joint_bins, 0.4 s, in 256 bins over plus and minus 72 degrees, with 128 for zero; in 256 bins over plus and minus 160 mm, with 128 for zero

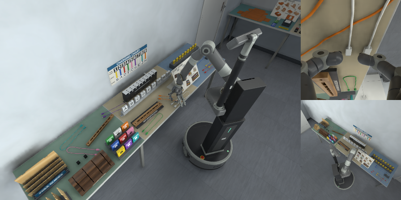R joints -42 43 8 119 40 29 145, 272 426 31, -29 29 -91, -84 -54 10, 26, tips 0 -27 158, 30 124 157, 0 23 159, -30 124 157. Torso joints 797. Base. Camera -812 938 1442, 63 -15 -76, -23 -97 0

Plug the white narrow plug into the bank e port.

127 132 127 126 130 125 129 31 128 129 127 128 127 129 128 125 127 128 127 129 128 128 128 128
